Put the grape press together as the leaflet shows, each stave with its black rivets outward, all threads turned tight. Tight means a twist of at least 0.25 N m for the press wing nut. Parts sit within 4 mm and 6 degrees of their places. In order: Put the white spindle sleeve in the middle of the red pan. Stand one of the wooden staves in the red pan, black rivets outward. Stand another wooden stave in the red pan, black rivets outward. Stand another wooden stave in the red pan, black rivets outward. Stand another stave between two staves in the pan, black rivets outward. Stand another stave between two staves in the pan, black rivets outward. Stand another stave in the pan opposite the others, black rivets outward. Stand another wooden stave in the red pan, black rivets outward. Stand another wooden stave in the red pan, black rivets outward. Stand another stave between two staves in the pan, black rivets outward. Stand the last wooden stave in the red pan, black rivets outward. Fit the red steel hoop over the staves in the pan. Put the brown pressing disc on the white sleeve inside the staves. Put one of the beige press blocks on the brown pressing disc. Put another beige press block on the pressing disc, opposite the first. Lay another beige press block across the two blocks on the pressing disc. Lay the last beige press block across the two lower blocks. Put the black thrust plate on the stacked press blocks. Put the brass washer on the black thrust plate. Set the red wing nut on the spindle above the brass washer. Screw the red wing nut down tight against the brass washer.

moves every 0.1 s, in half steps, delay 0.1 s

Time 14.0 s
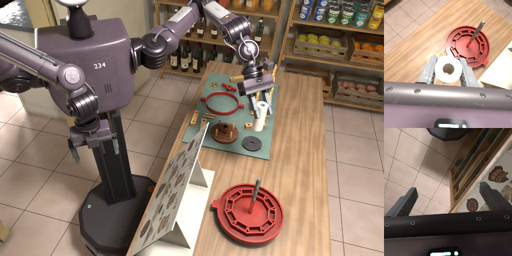C544 R426695411500600500595500532110e363582416 L562675436527574439408501460037e511625551

B500500442
B500501447
B500501453
B501501459
B501500466
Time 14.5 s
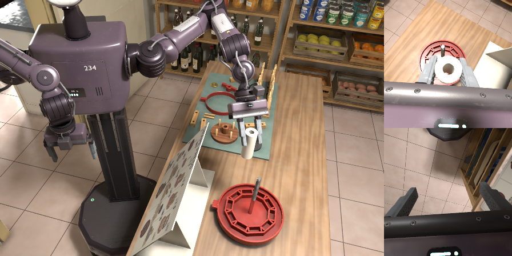C544 R409695410500600500599500511110e348582428 L548675406514574434402501480037e522625527

B500500473
B500500480
B500500487
B500500494
hold
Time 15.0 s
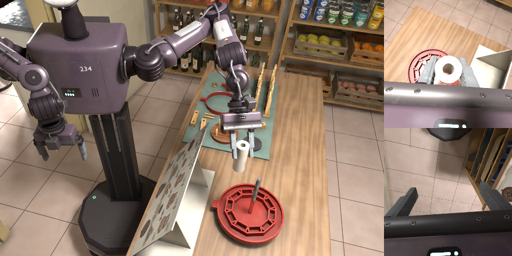C544 R403695410500600500600500503110e342582434 L540675395508574434401501488037e525625516

hold
L508478497
L521462494500498500500
L545474485
L564498477500498500500
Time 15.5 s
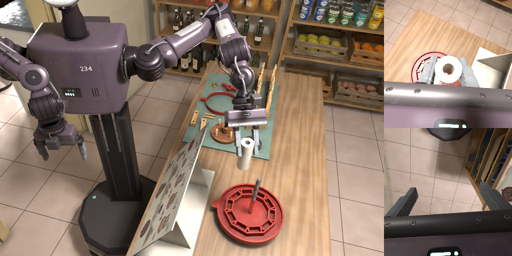C544 R403695410500600500600500503110e342582434 L544670393508574434401500488037e526625514

L554520480498498500500
L533534490
L514532499
L500526502
L494520505
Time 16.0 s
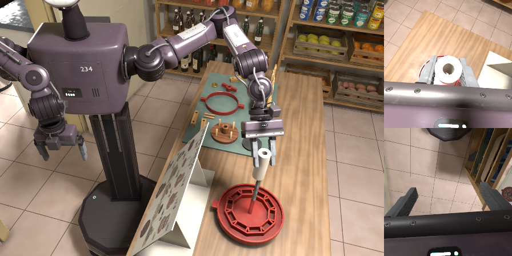C544 R403695410500600500600500503110e342582434 L555678389509574433401500487037e529625509

L496516502
L500514502
L500518502
L500520502
hold
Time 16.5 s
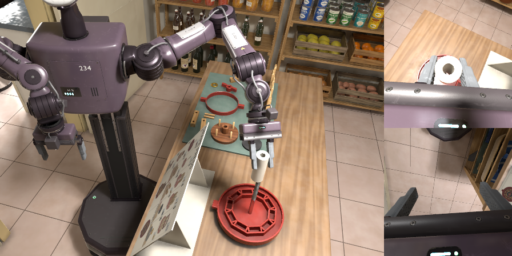C544 R402695410500600500600500503110e342582434 L555680390510573432401501487037e529625509

hold
L500508502
L500494502
L500484502
L496476502
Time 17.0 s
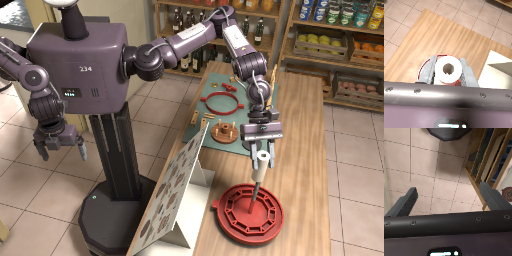C544 R403696409500600500600500503110e343582434 L555679389509574433401500487037e529625509

L492480505
hold
hold
hold
hold
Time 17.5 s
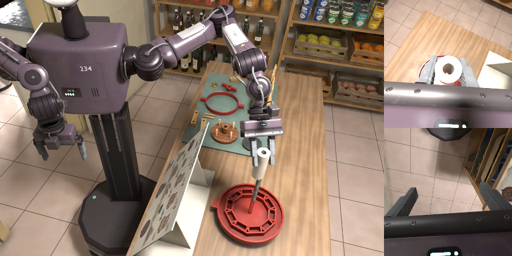C544 R403695410500600500600500503110e342582434 L555676389509574433401500487037e529625509

hold
L501478508
L505460513e498500502
L521454528e493498511
L537458542e488492517
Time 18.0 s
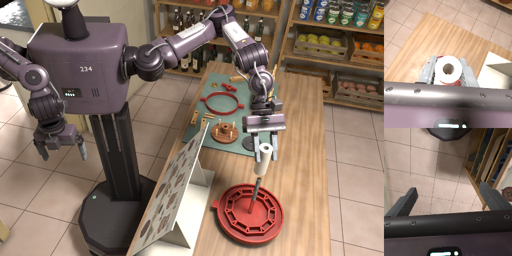C544 R403695410500600500600500503110e342582434 L556672391509574433401500487037e529625510

L550472555e482490524
L557490560500498500500e482494524
L548508555
L537524542
L521530526
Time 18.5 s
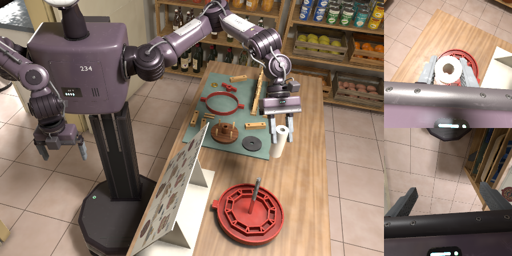C544 R403695410500600500600500503110e342582434 L570669405509574433401500486037e524623516

L507528513
L501516506
hold
hold
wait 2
L489480493
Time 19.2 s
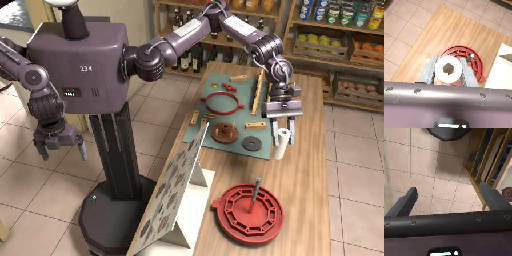C544 R403695410500600500600500503110e342582434 L572674407509574433401500486037e523624518

L478466480
L462472460
L448486443
L441506438
L446518443
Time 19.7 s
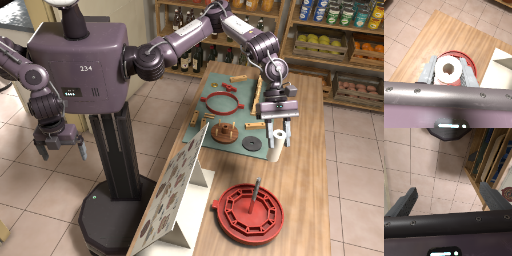C544 R403695410500600500600500503110e342582434 L565669399510574434401500486037e526623514

L462526462
L478530480
L489530493
L492524501
L496518502
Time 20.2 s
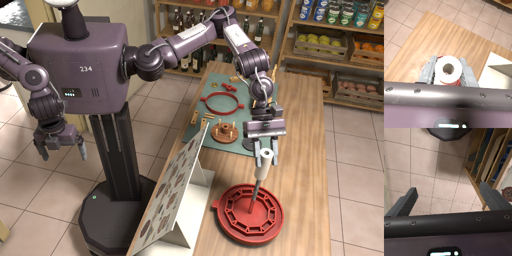C544 R403695410500600500600500503110e342582434 L557677389509574433401500486037e530625508

L498514502
L498514502
L498512502e504508498
Le504508498
L496500504
